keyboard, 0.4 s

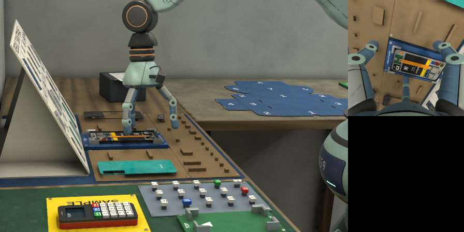R -48 384 1321, 9 99 -15, -100 9 0, 125, tips 0 -71 147, 61 35 147, -61 35 148. Base. Camera 435, 1 26 96, 100 -6 0

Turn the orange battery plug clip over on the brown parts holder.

> d54 r2 w83 q4 z5
